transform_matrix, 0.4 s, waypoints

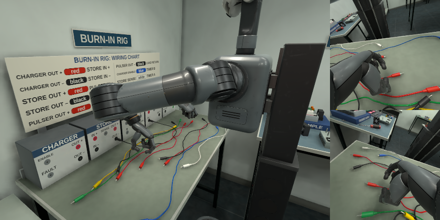R 390 -319 56, 9 -33 -94, -98 13 -14, 13, tips 17 26 107, 26 67 109, 6 44 75, -13 40 66. L 394 185 52, -3 33 -94, 87 48 14, 12, tips 17 -26 108, 26 -67 109, 6 -44 75, -13 -40 66. Base. Camera -53 717 495, 49 -80 -33, -85 -52 0
right matrix: -0.171 -0.981 0.091 0.390 -0.935 0.132 -0.330 -0.319 0.312 -0.141 -0.940 0.056; gripper: 0.013; thumb: 0.017 0.026 0.107; index: 0.026 0.067 0.109; middle: 0.006 0.044 0.075; ring: -0.013 0.040 0.066
left matrix: -0.501 0.865 -0.026 0.394 0.812 0.480 0.332 0.185 0.300 0.145 -0.943 0.052; gripper: 0.012; thumb: 0.017 -0.026 0.108; index: 0.026 -0.067 0.109; middle: 0.006 -0.044 0.075; ring: -0.013 -0.040 0.066
base: 0.000 0.000 0.000

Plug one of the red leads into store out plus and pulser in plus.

right matrix: -0.213 -0.975 0.060 0.385 -0.924 0.181 -0.335 -0.345 0.316 -0.127 -0.940 0.010; middle: 0.006 0.044 0.074
left matrix: -0.553 0.831 -0.062 0.382 0.775 0.540 0.327 0.200 0.306 0.133 -0.943 0.008; gripper: 0.013; thumb: 0.017 -0.026 0.107
